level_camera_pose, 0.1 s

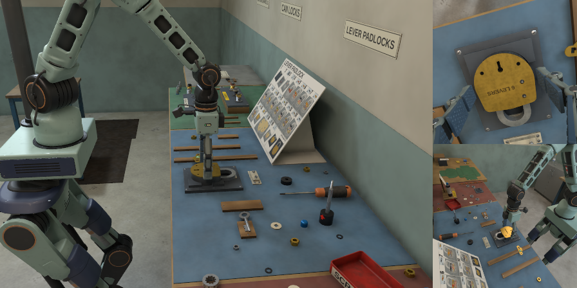R -25 536 984, 0 100 0, -13 0 99, 97. Base. Camera 590, 1 43 90, 100 -1 0
R494634496500600500487500599097 B500500500

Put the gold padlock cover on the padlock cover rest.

R494634496500600500487500599084
